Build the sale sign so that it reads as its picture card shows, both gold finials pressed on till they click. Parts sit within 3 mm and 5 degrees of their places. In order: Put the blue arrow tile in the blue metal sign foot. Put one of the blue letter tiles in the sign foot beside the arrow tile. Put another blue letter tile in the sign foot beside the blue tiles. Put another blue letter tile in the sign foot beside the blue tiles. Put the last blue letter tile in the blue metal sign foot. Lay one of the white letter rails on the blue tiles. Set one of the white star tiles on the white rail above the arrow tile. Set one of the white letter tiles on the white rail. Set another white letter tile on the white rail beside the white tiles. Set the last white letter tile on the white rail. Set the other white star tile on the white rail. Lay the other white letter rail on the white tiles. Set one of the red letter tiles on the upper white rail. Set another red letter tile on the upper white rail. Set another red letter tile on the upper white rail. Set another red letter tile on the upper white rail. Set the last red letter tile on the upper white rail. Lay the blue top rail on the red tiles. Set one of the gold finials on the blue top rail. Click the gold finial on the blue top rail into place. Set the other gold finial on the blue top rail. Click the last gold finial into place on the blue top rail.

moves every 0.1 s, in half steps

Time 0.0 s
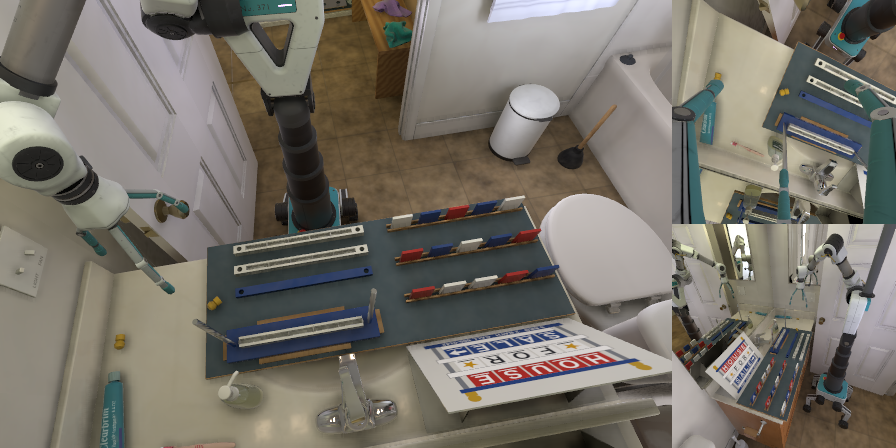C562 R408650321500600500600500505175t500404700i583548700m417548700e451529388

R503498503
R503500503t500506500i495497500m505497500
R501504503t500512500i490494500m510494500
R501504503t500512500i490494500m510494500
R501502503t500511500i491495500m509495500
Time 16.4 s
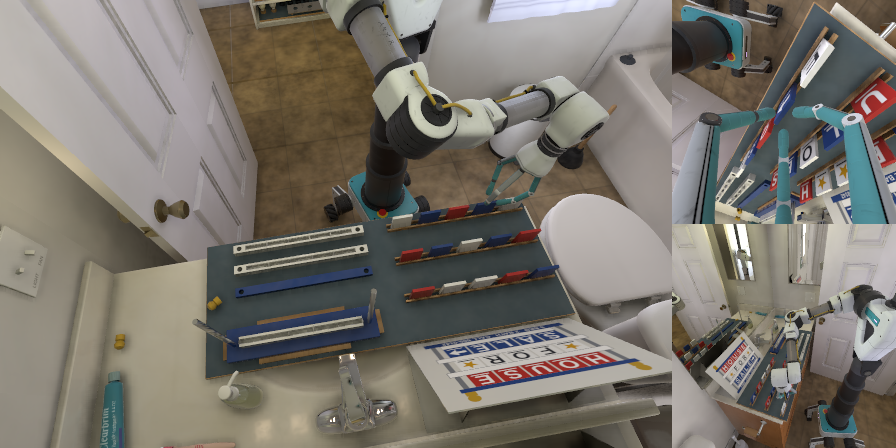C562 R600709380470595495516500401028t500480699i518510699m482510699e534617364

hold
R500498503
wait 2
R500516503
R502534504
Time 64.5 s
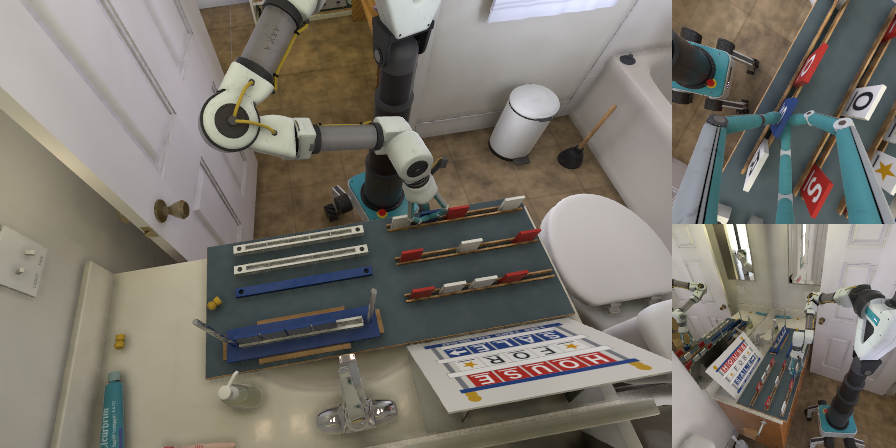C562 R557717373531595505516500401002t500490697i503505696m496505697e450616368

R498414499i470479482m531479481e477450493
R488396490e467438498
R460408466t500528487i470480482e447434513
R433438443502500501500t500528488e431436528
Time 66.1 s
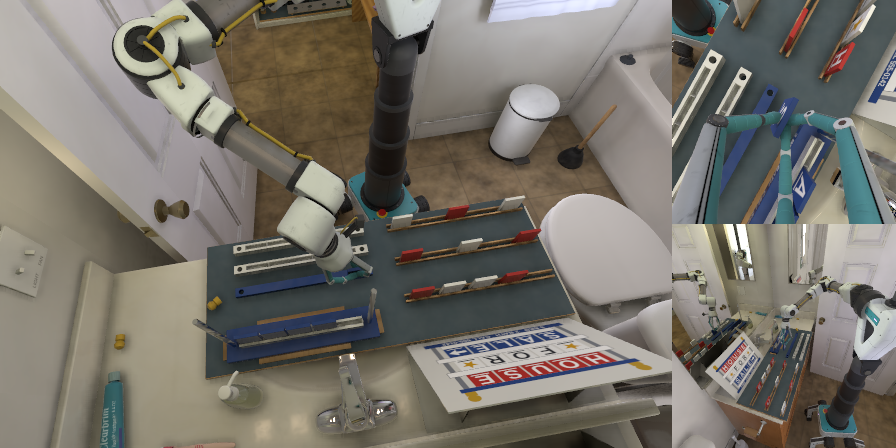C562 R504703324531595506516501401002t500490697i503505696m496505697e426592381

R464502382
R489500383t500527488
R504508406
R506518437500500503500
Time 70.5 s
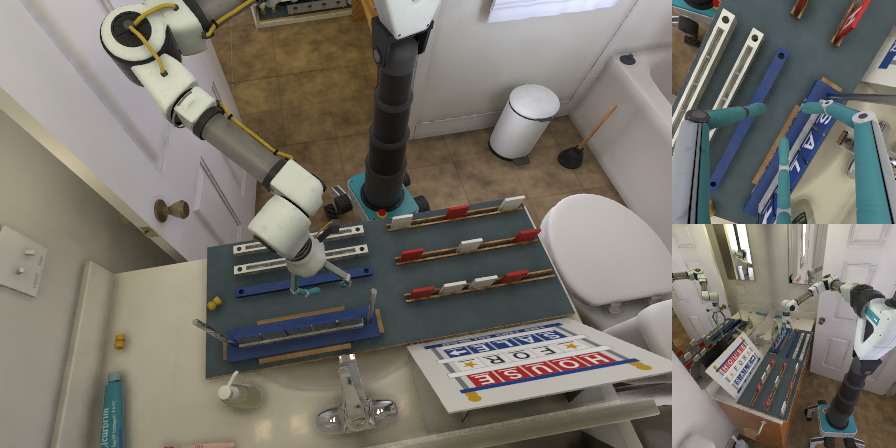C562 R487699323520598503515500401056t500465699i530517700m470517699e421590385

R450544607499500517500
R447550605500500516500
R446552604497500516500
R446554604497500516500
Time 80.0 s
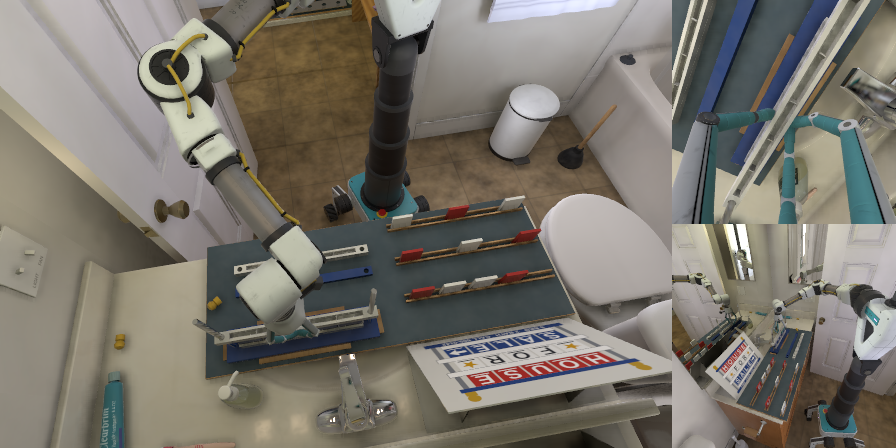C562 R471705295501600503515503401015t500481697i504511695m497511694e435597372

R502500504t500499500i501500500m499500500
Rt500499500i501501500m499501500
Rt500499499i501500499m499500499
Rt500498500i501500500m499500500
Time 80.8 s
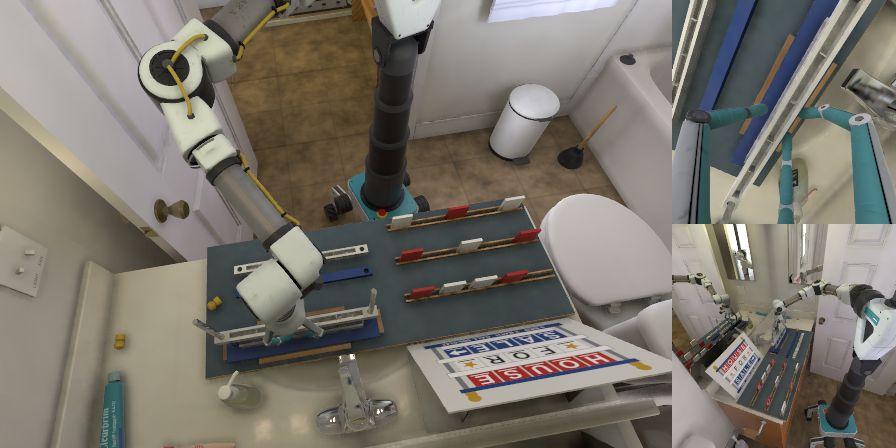C562 R471705295501600503515503401045t500467699i524516699m479516699e435597372

R502486501t500503500m495499501
R501468498t500502500
R509446502t500505500i496497500m503497500
R517428514499500502500t500509500i492494500
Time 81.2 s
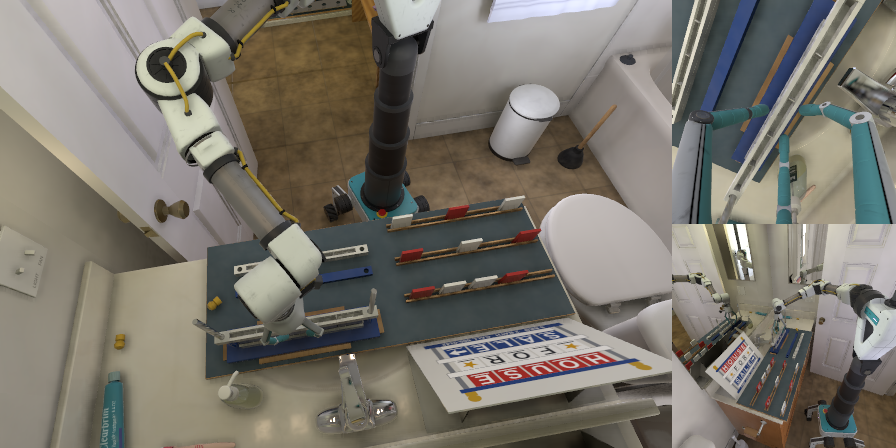C562 R471701295502600503515503401045t500471699i525515699m475515699e434596372

R537432537499500504500t500505500i496497500m504497500
R562452563498500509500t500505500i496497500m504498500
R583476581499500510500t500503500m504498500e492490506
R592490589498500512500t500511497i487492496m513493496
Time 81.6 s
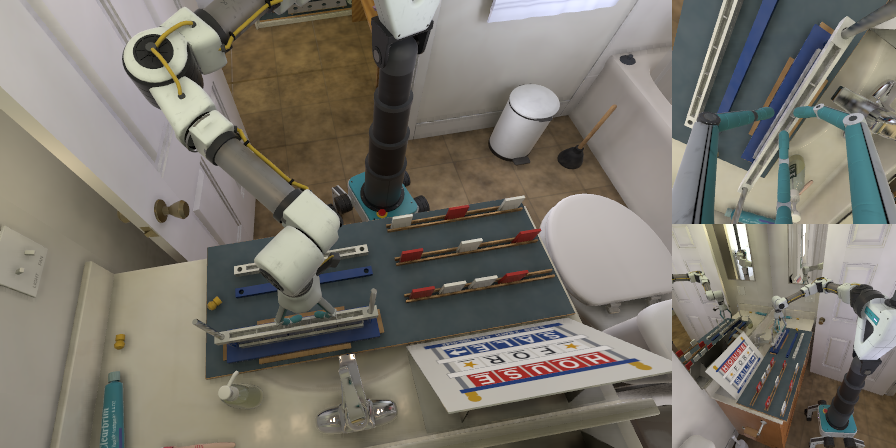C562 R478693301498600502515502401032t500478699i519511699m480511699e431593375

R598498589498500512500t500501500i499500500m501499500
R602506584497500510500m498501501
R606514572498500509500
R614522558498500509500e558522457
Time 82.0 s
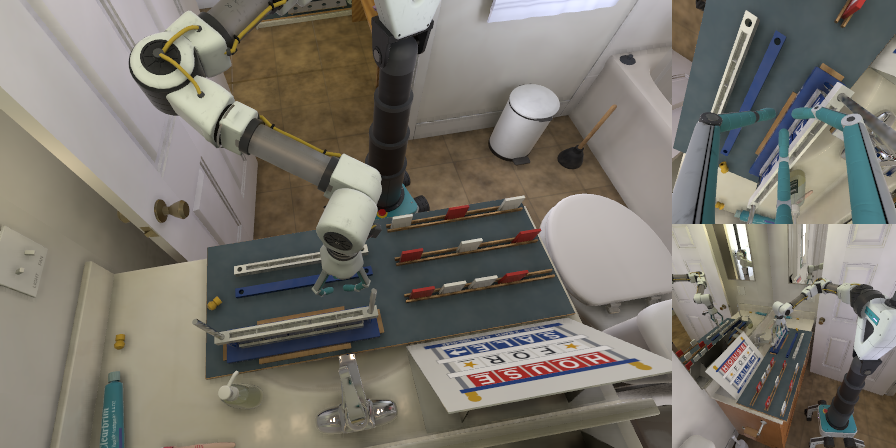C562 R497693318491600500515501401027t500480699i517510699m483510699e434594372

R618530543499500510500
R622536530498500512500
R622538520498500512500
R625536514497500510500
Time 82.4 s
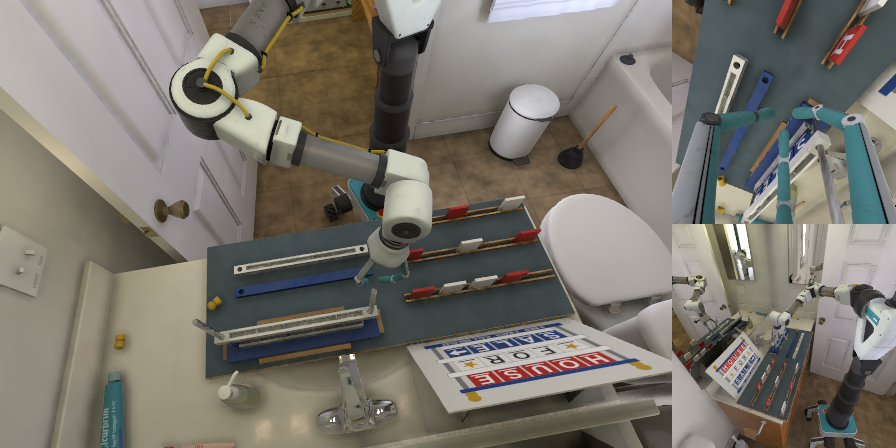C562 R518700323484599499515501401027t500480699i517510699m482510699e450600362

R625530507497500510500e618532454
R626524503497500510500e627528459
R626520500497498510500e632524465
R628518498497498510500e637526475
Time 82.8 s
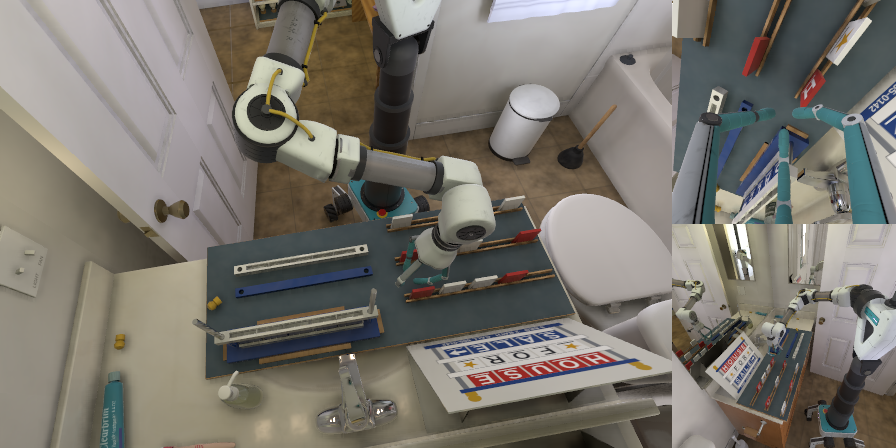C562 R539705324477597497515501401027t500480699i517510699m482510699e473606354

R626520497497498510500e639526485
R627518496497500510500e640524496
R613516497496500507500e629520502
R591512498498500506500
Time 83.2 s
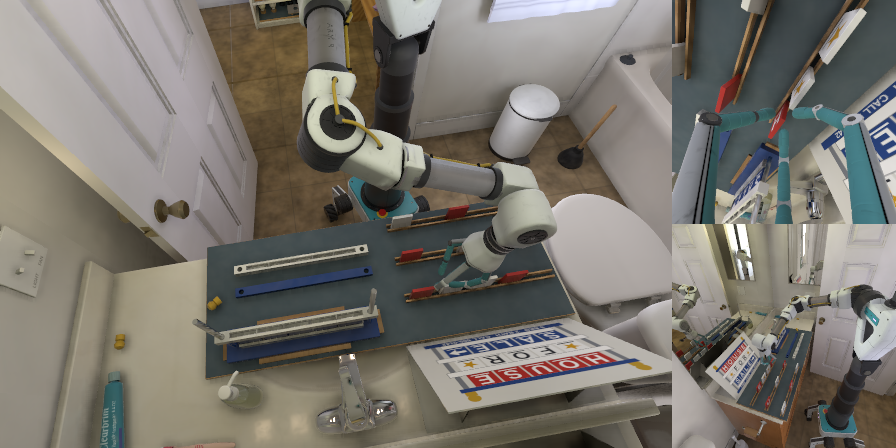C562 R561708322471596496515500401027t500480699i517510699m482510699e499610353

R560508501
R530502502499500502500
hold
hold
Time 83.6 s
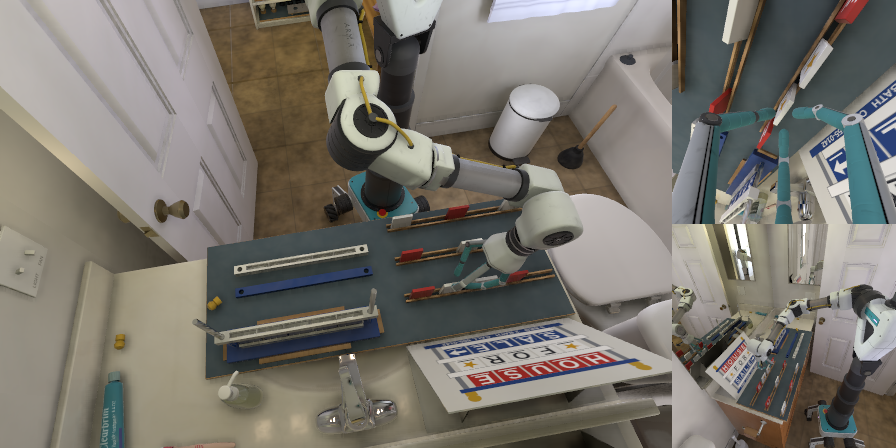C562 R569710322469595496515500401027t500480699i517510699m482510699e508611354

hold
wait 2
R500498503
R499498502
hold
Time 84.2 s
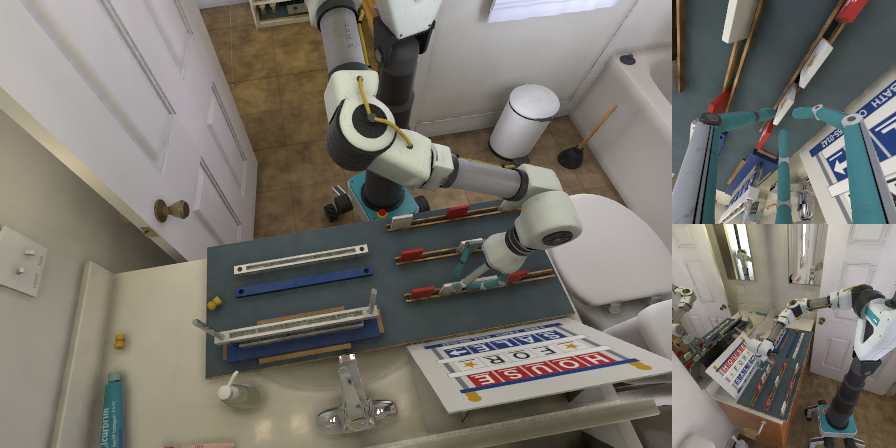C562 R568710322470595496515500401027t500480699i517510699m482510699e508611354

hold
hold
R502516504
R502532504
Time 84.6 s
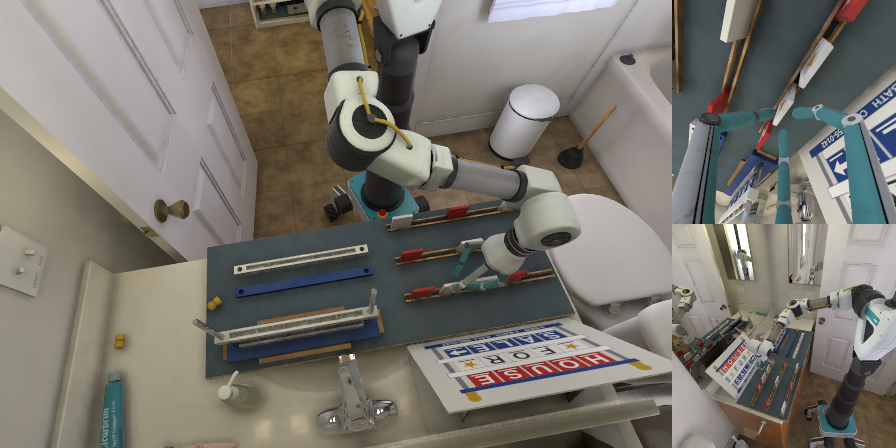C562 R568711322470595496515500401027t500480699i517510699m482510699e508612354

R502546504499500502500
R502542501
R502528501
R500512503
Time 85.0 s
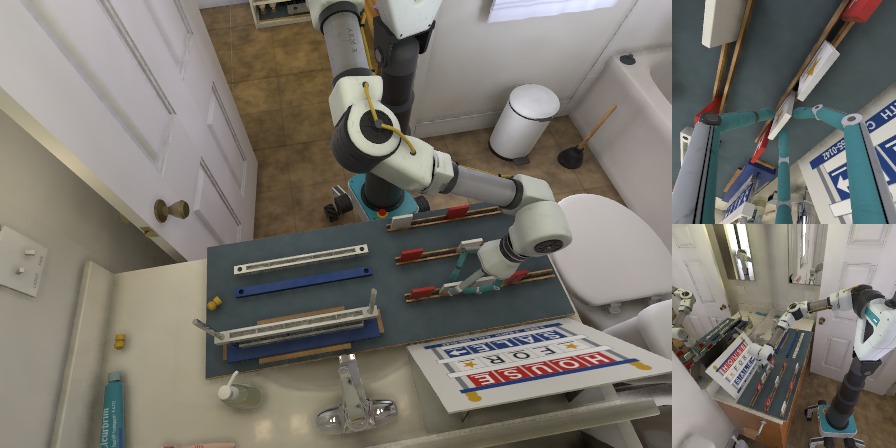C562 R568718322469595495515500401027t500480699i517510699m482510699e510616356

hold
Rt500502500i498499500m502499500
R500498503t500504500i496498500m504498500
Rt500504500
Rt500504500i496498500m504498500
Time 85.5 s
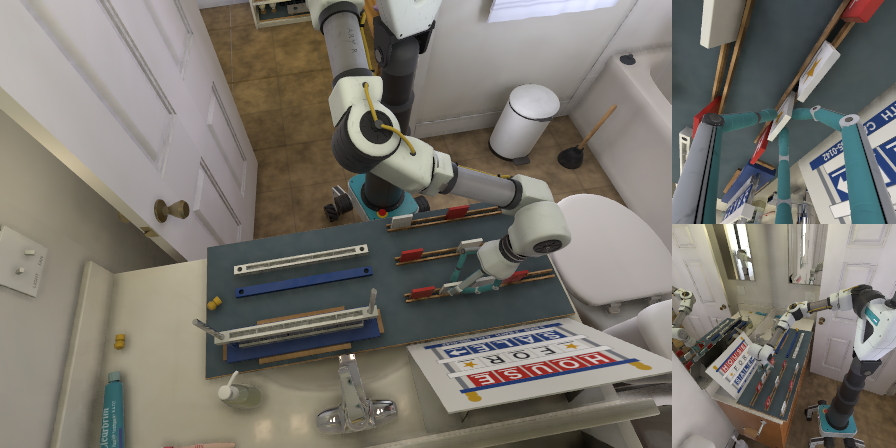C562 R568719322469595495515500401020t500483699i514509699m485508699e510616356

Rt500504500i497498500m504498500
Rt500504500i497498500m504498500
Rt500510497i488492495m513492495
Rt500523490i471483485m529483485
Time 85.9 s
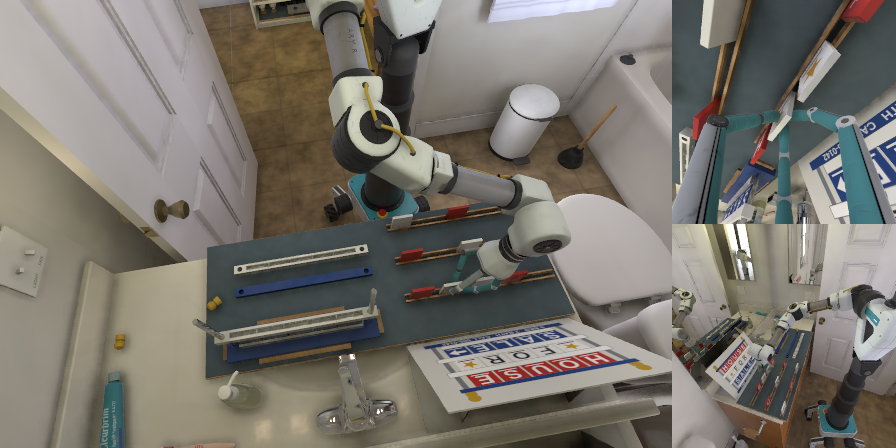C562 R568719322469595495515500401009t500488699i509506699m491506699e510616356

R500494503t500531485i464478479m536478479
R500474503t500528487i474481485m526481485
R500446503t500525490i476481487m524481486
R496412502t500524490i477481487e473454482
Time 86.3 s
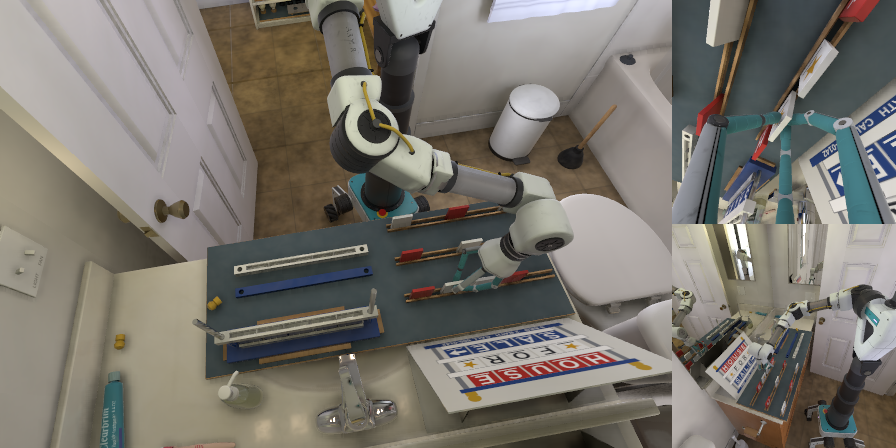C562 R568715322469595495515500401002t500490698i504505696m496505697e509614355

R483392504m523480487e461442478
R451398505t500523490i479481487m522481487e432444478
R414424508i480481488m521481488e402456485
R384452509t500522491i481481489m520481488
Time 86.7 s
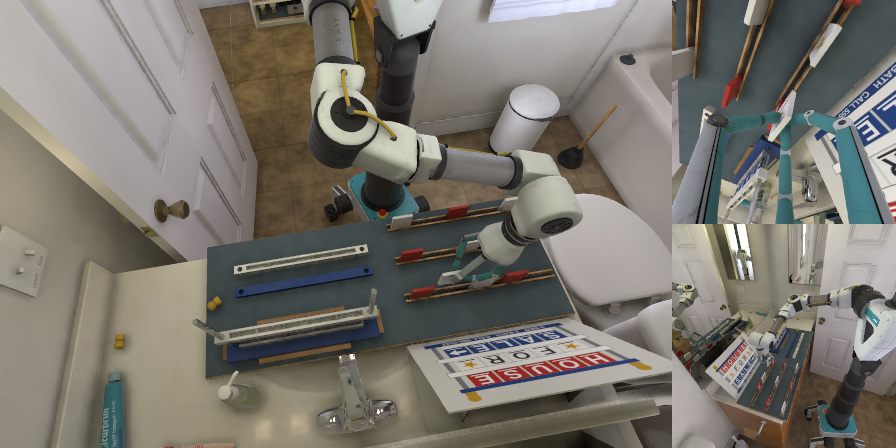C562 R563700322469595494515499401002t500490698i504505697m496505697e497605351

R370470510m519481489
R367480511
R369484509502500501500
R370482507i482481490m518481489e383476526
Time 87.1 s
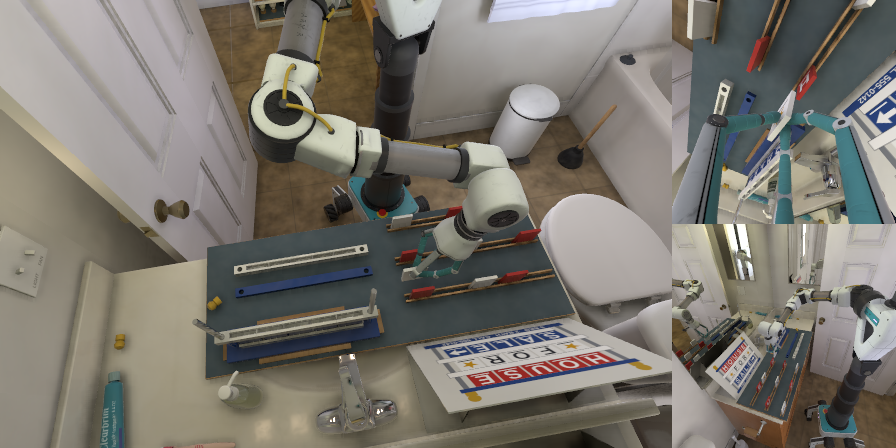C562 R538694323470595495515499401002t500489698i504504697m496504697e474602353

R370478505e386472532
R371472497t500522491i484482490m516481490e389468537
R373468492502500501500i485482490m515482490
R374464484t500521492i486483491m514482491
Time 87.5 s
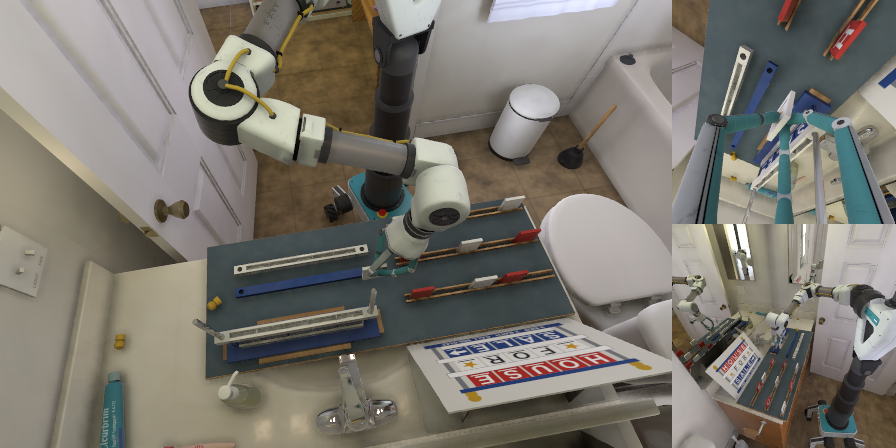C562 R514690323470595495515500401002t500488698i504503697m496503697e454596360

R375466477i487483491
R375472467t500522491
R378478459
R381486448
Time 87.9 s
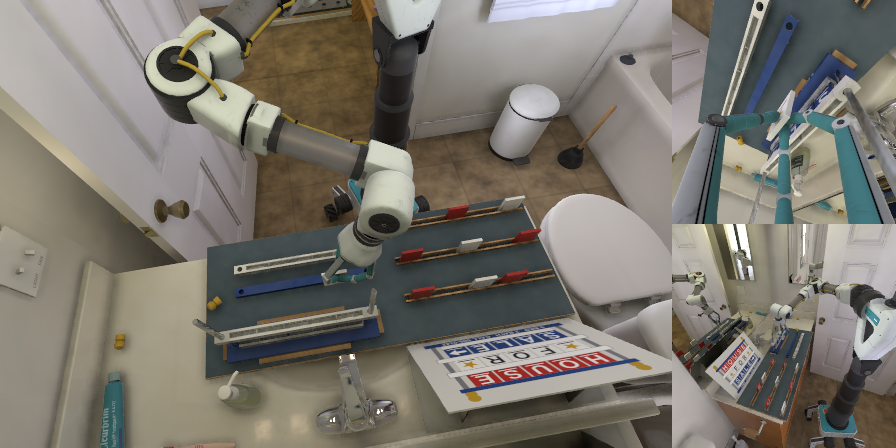C562 R492686317470595496515500401002t500488698i504503697m496503697e439593368

R383492443e456482533
R383494440502500501500t500524490i486482491m514482490
R383494440
R383496440
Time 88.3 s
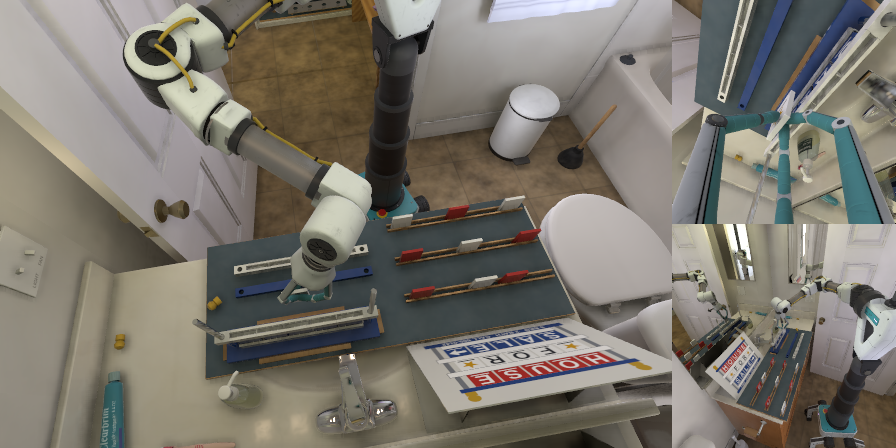C562 R471685306469595497515501401002t500488698i504503697m496503697e432590374

R383496440
R385496441i487481491m513481491
R389498445499500502500
R411510456
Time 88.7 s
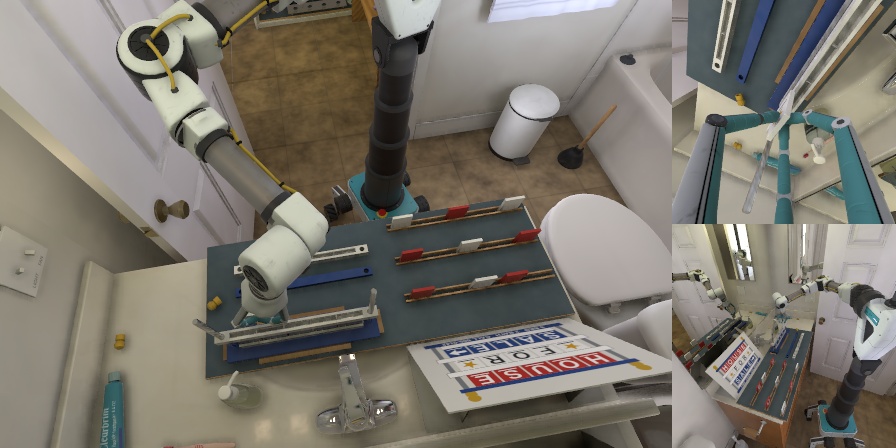C562 R450685295469595497515502401002t500488698i504503697m496503697e430590376

R440520472
R470516485t500526489i488481491m513481491
R490506497
hold
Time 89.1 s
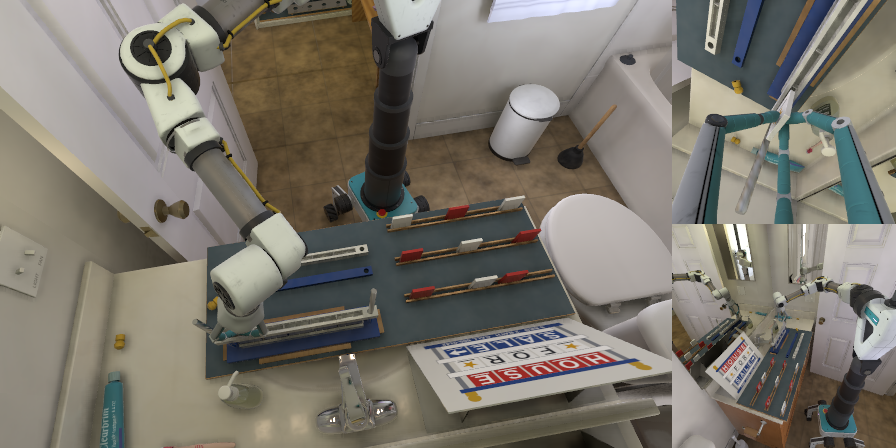C562 R442688291469595497515502401002t500488698i504503697m496502697e430591375

hold
Rm512480491
hold
Ri489480492
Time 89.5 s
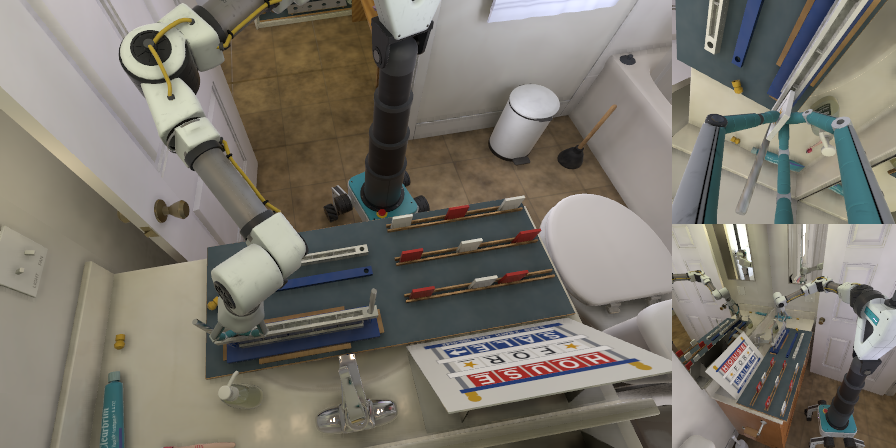C562 R442688291469595497515501401002t500488698i504502697m496502697e430591376

hold
hold
R503498503498500499500
R503500503498498499500
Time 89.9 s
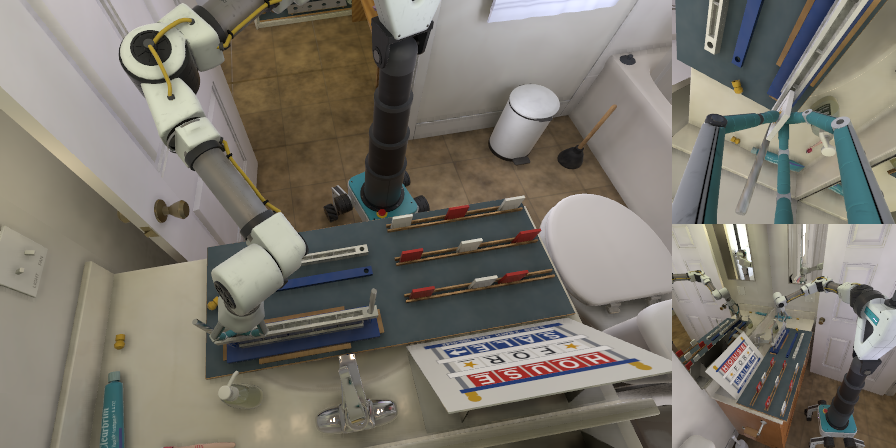C562 R442688291469595496515501401002t500487698i504502697m496502697e430591376

R503508503498498499500i490480492m511480492
R502514504e505500497
R500520503
R502520501
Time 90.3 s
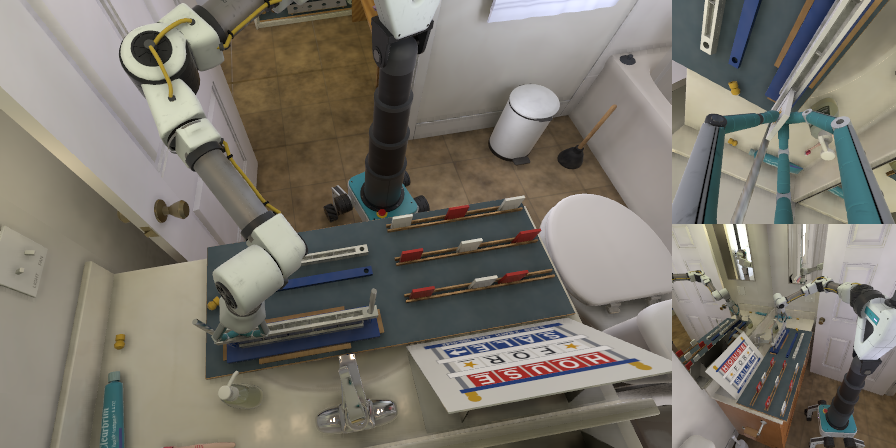C562 R442691291470595495516500401002t500487698i505502697m496502697e431591375

R502516504i491481492m510481492
hold
hold
Rt500519493i491489495m509489495
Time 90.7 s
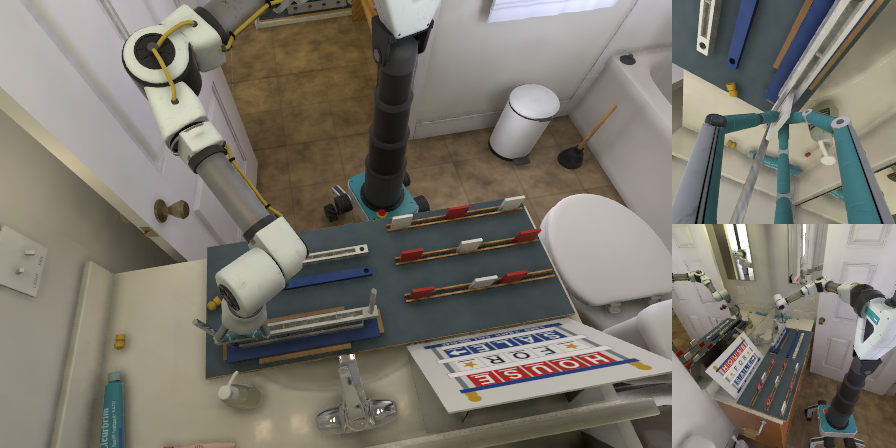C562 R442693291470595495516500401002t500487698i505502697m495502697e431592375

Rt500507498i498495499m503495499
Rt500499500i501500500m499500500
Rt500499500i501500500m499500500
Rt500499500i502500500m498501500
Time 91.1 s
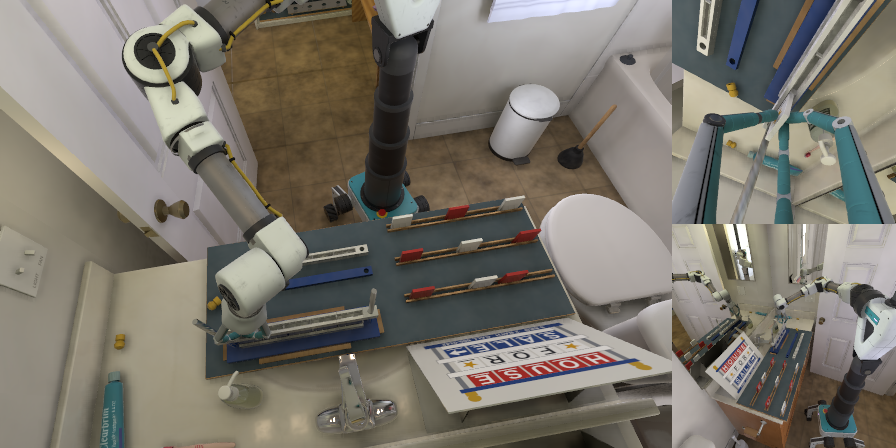C562 R442693291470595496516501401006t500485699i506503698m494503698e431592375

Rt500498500i502501500m498501500
Rt500494500i508504500m493504500
Rt500493500i511506501m490505501
Rt500496500m492505501
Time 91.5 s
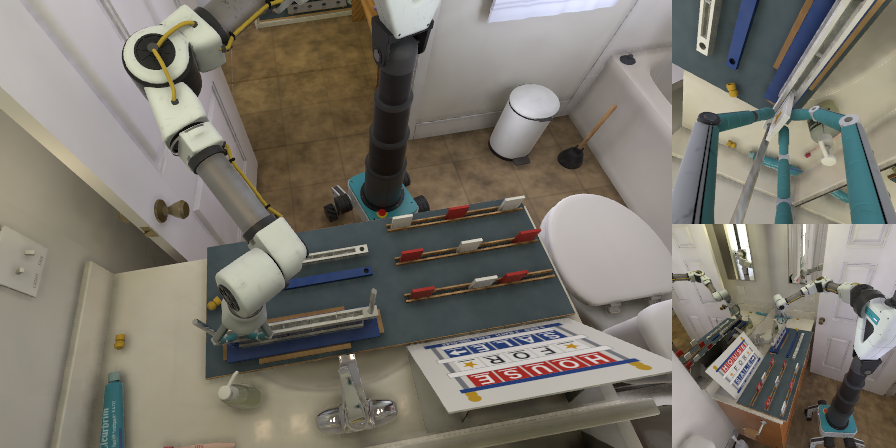C562 R442693291470595496516501401024t500478699i515508698m486508698e431592375

Rt500500501i504503501m495503501
R502492504t500502501
R503474505i501501501
R508450506t500501500
